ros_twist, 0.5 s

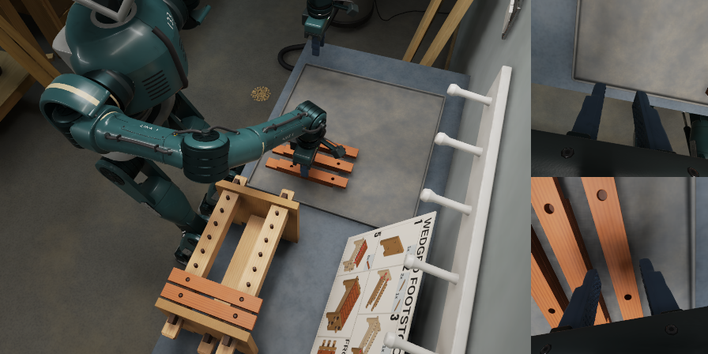R 480 3 878, -1 0 -100, -1 -100 0, 42. L 402 322 997, 0 1 -100, -3 -100 -1, 30. Base. Camera 663 -594 1863, -24 46 -86, 93 37 -7

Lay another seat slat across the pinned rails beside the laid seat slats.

right_twist: {linear: {x: 0.004, y: -0.001, z: -0.036}, angular: {x: 0.00, y: 0.00, z: 0.00}}
right_gripper: {position: 0.042}
left_twist: {linear: {x: 0.000, y: 0.000, z: 0.000}, angular: {x: 0.00, y: 0.00, z: 0.00}}
left_gripper: {position: 0.030}
cmd_vel: {linear: {x: 0.000, y: 0.000}, angular: {z: 0.000}}
